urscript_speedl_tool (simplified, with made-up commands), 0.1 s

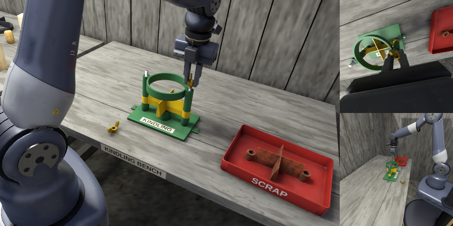R 94 367 653, 1 100 0, 90 -1 -43, 19. Base. Camera 1322, 5 60 80, 100 -8 0

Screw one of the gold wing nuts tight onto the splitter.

speedl(in_tool([-0.002, -0.002, 0.034, 0.00, 0.00, 0.00]), a=5)
rq_move(255)
set_base([0.000, 0.000, 0.00])
